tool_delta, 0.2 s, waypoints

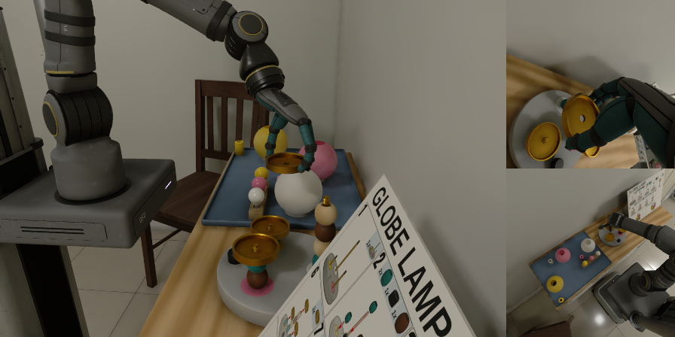R 51 218 576, -11 99 -10, 71 1 -70, 63, tips 13 1 105, 18 76 105, 3 77 105. Base. Camera 410, -1 38 93, 100 3 0

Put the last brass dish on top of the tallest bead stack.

R482583497499500498485t501516501i500490500m500496500 B500500500
